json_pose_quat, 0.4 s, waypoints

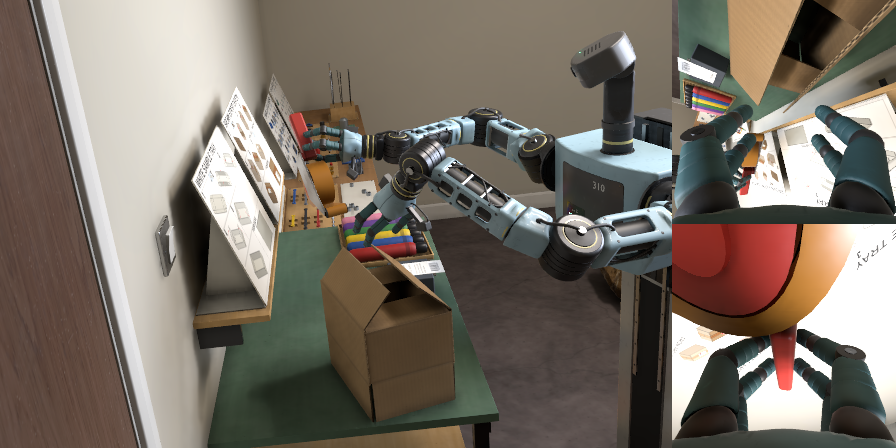R 565 -522 1234, 91 -38 14, 19 70 69, 16, tips 18 -14 130, 19 18 131, -19 16 131, -19 -16 131. L 571 -101 1152, 22 -61 -77, 94 34 -1, 64, tips 19 40 131, 19 -40 131, -19 -40 131, -19 40 131. Base. Camera 1123 1265 1756, -30 -88 -37, -93 36 -11
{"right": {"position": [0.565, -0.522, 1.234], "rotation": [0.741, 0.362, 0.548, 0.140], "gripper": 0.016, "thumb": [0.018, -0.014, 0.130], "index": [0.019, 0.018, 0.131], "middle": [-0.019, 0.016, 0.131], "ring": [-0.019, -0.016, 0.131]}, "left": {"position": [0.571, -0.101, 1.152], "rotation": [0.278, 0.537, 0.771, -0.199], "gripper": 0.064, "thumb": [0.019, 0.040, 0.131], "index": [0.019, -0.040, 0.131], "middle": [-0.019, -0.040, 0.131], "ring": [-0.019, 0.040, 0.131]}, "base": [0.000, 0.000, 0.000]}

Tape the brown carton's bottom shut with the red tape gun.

{"right": {"rotation": [0.741, 0.361, 0.549, 0.139], "gripper": 0.001, "thumb": [0.018, 0.006, 0.121], "index": [0.019, -0.013, 0.115], "middle": [-0.019, -0.016, 0.112], "ring": [-0.019, 0.016, 0.113]}, "left": {"position": [0.570, -0.103, 1.153], "rotation": [0.278, 0.537, 0.771, -0.198], "middle": [-0.019, -0.042, 0.131], "ring": [-0.019, 0.041, 0.131]}, "base": [0.021, 0.082, -0.018]}
